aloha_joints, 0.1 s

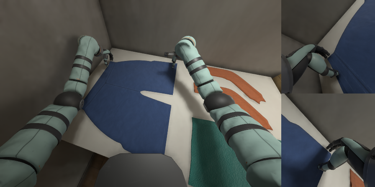R joints 69 26 -16 64 44 -95 65, 734 -224 798, 0 0 -100, 96 -27 0, 55, tips 12 6 104, 18 73 106, 3 73 105. L joints 70 21 3 56 49 -87 16, 747 216 798, 0 0 -100, -96 27 0, 55, tips 13 -6 105, 18 -73 106, 4 -73 105. Torso joints 139. Base. Head 0 42. Camera 215 0 1231, 53 0 -85, 0 -100 0
[1.226, 0.359, 0.044, 0.973, 0.847, -1.525, 0.288, 0.68, 0.013, -0.006, 0.105, 0.018, -0.073, 0.106, 0.004, -0.073, 0.105, 1.198, 0.462, -0.285, 1.125, 0.767, -1.659, 1.132, 0.68, 0.012, 0.006, 0.104, 0.018, 0.073, 0.106, 0.003, 0.073, 0.105, 0.139, 0.000, 0.000, 0.000, -0.001, 0.732]

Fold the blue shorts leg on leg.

[1.223, 0.357, 0.039, 0.938, 0.843, -1.479, 0.254, 0.69, 0.013, -0.005, 0.105, 0.018, -0.073, 0.105, 0.003, -0.073, 0.105, 1.189, 0.455, -0.297, 1.105, 0.736, -1.621, 1.141, 0.68, 0.013, 0.005, 0.104, 0.018, 0.073, 0.106, 0.003, 0.073, 0.105, 0.139, 0.000, 0.000, 0.000, -0.001, 0.732]
